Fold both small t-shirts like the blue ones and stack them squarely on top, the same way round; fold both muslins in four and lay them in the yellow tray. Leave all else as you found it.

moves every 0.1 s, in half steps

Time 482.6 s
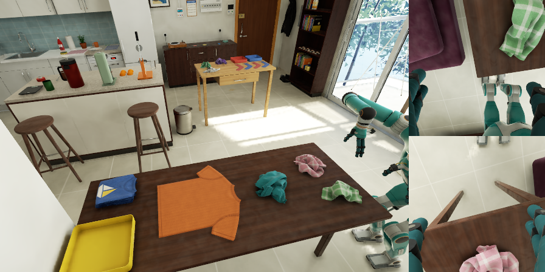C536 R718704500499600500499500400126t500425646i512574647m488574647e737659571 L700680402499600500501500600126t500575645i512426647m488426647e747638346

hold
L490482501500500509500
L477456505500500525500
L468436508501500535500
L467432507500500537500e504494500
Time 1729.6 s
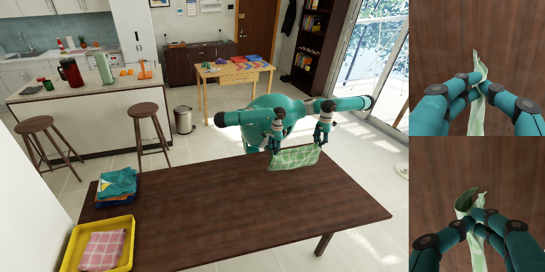C536 R590690482501600493479507598000t500489646i512501647m488501647e518646498 L659690496502600493520493402000t500511646i512499647m488500647e728643526

R488496564511500501500 L487498566510500503500
R488496564511500501500 L488498564511500501500
R488500559511500501500 L489500558511500501500
R494512528511500501500 L494512528511500501500
R502524496510500503500 L499524497510500503500
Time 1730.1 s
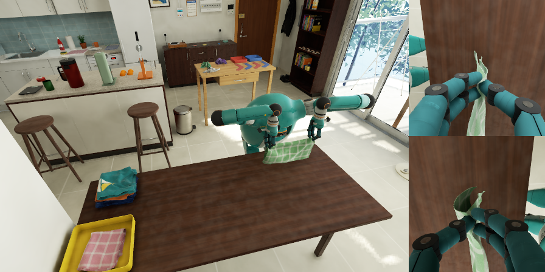C536 R587691494500600501479499598000t500489646i512501647m488501647e514645501 L657692509500600502520502402000t500511646i512499647m488500647e729642527

R504530480510500503500 L504530480510500503500
R504532477510500503500 L506530476510500503500
R504532472508500502500 L506530472508500502500e499516490
R508532465506500501500 L505532466506500501500
R508532461506500501500 L507532463506500501500
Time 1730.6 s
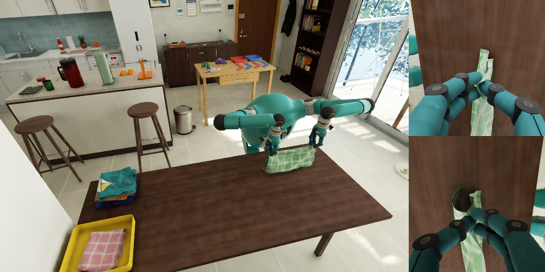C536 R589699487498600510479490597000t500489646i512501647m488501647e517649496 L658700501498600509520510403000t500511646i512499647m488500647e729647524

R508532461506500501500 L508532461506500501500
R508530461504500500500e515510485 L510530462504500500500
R506528464504500500500 L509528464504500500500
R504518477 L505518478
hold
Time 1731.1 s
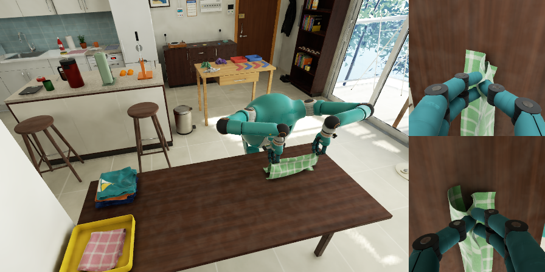C536 R591706478497599514479486597000t500489646i512501647m488501647e521653492 L660706493497599514520514403000t500511646i512499647m488500647e727653521

hold
hold
hold
R501482498497500501500 L499484497497500501500
R501466498496500500500 L500466496494500499500
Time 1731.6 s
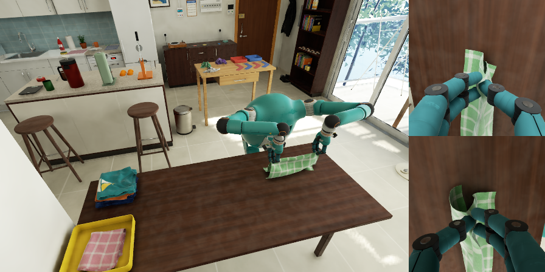C536 R591703478497599512479487597000t500489646i512501647m488501647e521652492 L660704493497599512520513403000t500511646i512499647m488500647e728653521

R502460496494500499500 L502458496494500499500
R500462496494500499500 L499460497494500499500
R500462496494500499500 L500462496494500499500
R501464494494500499500 L501464494
R503478486 L503480486498500499500
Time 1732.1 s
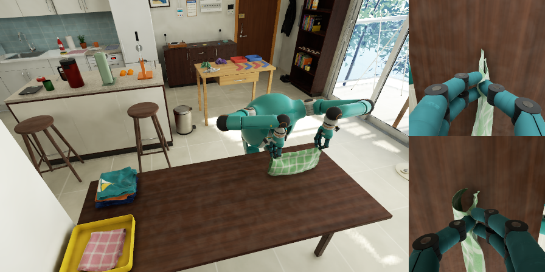C536 R591693477499600507479493598000t500489646i512501647m488501647e521649493 L660694491498600507520508402000t500511646i512499647m488500647e727648522

R505494475 L505496475498500499500
R506504469e510498494 L506504469
R506504469 L507504470
R507502470 L507502470e491496495
R506504469 L506504469e490500492
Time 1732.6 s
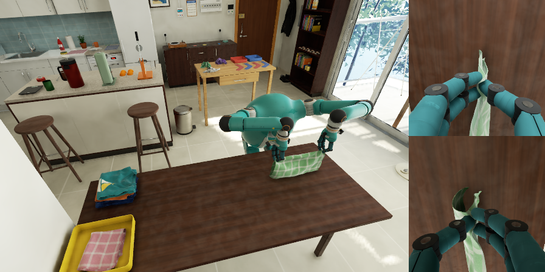C536 R593694469499600507479493598000t500489646i512501647m488501647e525649491 L662694483499600507520507402000t500511646i512499647m488500647e725648521

R505512466502500501500 L507510467500500500500e490504490
R506518464 L508516465502500501500e491510488
R508520465504500502500 L509518464504500500500
R507518467504500500500 L507518467504500500500
R503510479 L504512480
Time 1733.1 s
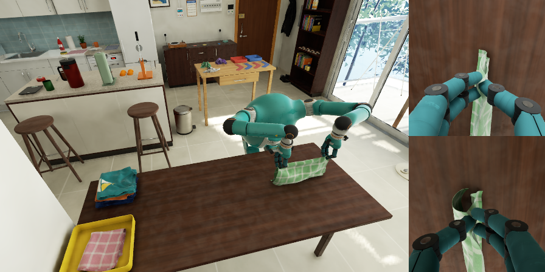C536 R594698460498599511479489597000t500489646i512501647m488501647e530651488 L664699474498599510520510403000t500511646i512499647m488500647e722651517

hold
R500500500
hold
hold
hold
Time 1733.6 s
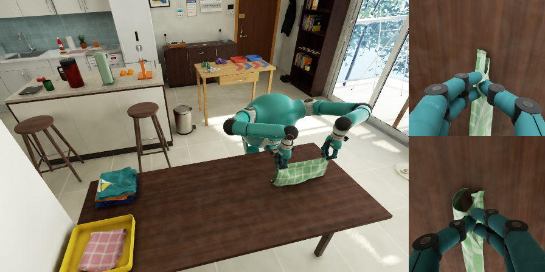C536 R594698460498599510479490597000t500489646i512501647m488501647e530651487 L664699474498600510520510403000t500511646i512499647m488500647e721651517

hold
hold
hold
hold
hold
